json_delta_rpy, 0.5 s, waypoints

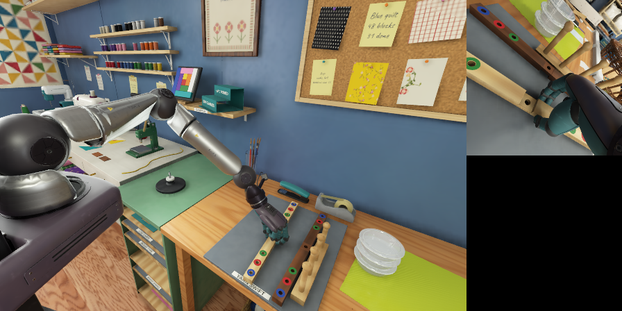R 376 -446 786, 0 0 -100, -31 -95 0, 23, tips 15 28 124, 23 66 125, 7 66 125, -10 40 65, -21 39 58. Base. Camera -187 -437 1328, 89 22 -40, 25 -97 2

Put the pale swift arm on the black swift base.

{"arm": {"position": {"x": 0.4, "y": -0.4, "z": 15.4}, "grip": 0.07, "thumb": {"thumb_x": 4.0, "thumb_y": 33.0, "thumb_z": -14.0}, "index": {"index_x": -2.0, "index_y": -17.5, "index_z": -6.0}, "middle": {"middle_x": -1.1, "middle_y": -16.5, "middle_z": -7.5}, "ring": {"ring_x": 0.1, "ring_y": -0.1, "ring_z": -5.8}, "little": {"little_x": 0.8, "little_y": 0.4, "little_z": -3.9}}}
